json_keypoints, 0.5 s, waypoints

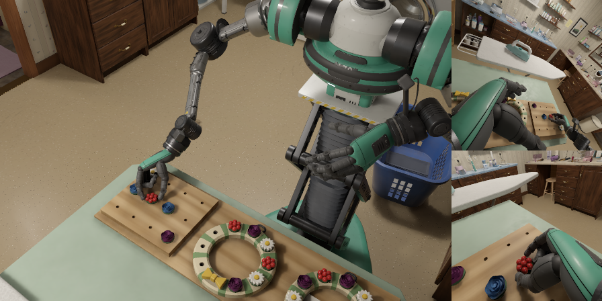R 541 -349 43, 57 38 -73, 56 -83 1, 20, tips 15 21 125, 15 70 125, 7 43 75, -10 40 66, -22 39 60. L 432 76 374, -2 -90 -44, -99 -3 12, 96, tips 15 12 123, 21 -106 124, 4 -106 125, -13 -107 122, -28 -104 102. Camera 1141 282 1021, -61 -39 -69, -54 84 1
{"right": {"points": [472.8, -393.8, 131.1, 529.7, -332.0, 43.0, 552.1, -365.5, 43.2], "thumb": [15.3, 21.5, 124.5], "index": [15.1, 70.5, 125.4], "middle": [6.7, 43.1, 74.5], "ring": [-10.0, 40.2, 66.0], "little": [-21.5, 39.3, 59.5]}, "left": {"points": [434.7, 183.8, 426.8, 374.4, 73.9, 381.6, 489.5, 77.9, 367.3], "thumb": [15.0, 12.0, 123.1], "index": [21.1, -105.6, 124.2], "middle": [4.0, -106.2, 125.3], "ring": [-12.6, -106.9, 121.5], "little": [-28.1, -104.4, 102.2]}}

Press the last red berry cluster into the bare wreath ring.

{"right": {"points": [472.2, -394.9, 130.3, 534.1, -340.0, 42.7, 546.6, -358.6, 42.8], "thumb": [16.3, 38.2, 120.7], "index": [17.0, 54.0, 121.7], "middle": [6.7, 43.1, 71.5], "ring": [-10.0, 40.2, 63.0], "little": [-20.5, 39.3, 57.5]}, "left": {"points": [434.1, 183.0, 427.5, 374.1, 73.1, 382.0, 489.2, 77.2, 368.1]}}
